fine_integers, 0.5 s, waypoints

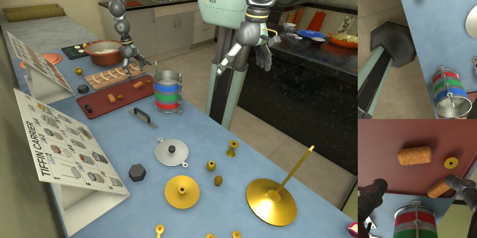R 395 -356 962, -1 20 -98, -100 1 1, 73, tips 0 -48 145, 23 98 133, 0 43 147, -23 102 130. L 448 242 1182, -1 0 -100, 83 -56 0, 126, tips 0 86 139, 23 -84 140, 0 -84 140, -23 -84 140. Base. Camera 1028 399 1456, -61 -43 -67, -59 81 2
39490,-35603,96197,-21057,21350,2275,7275,0,-4766,14528,2303,9806,13314,0,4279,14679,-2303,10158,13018,44845,24186,118175,-27707,-14783,84,12610,0,8550,13872,2303,-8388,14043,0,-8373,14035,-2303,-8443,14022,0,0,0

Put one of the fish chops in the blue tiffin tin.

39417,-36061,93555,-21118,21299,2224,7123,0,-4587,14541,2303,10280,12905,0,4379,14679,-2303,10224,12978,44865,24224,118179,-27706,-14782,80,12610,0,8575,13808,2303,-8466,14031,0,-8379,14028,-2303,-8449,14015,-3,-58,-1
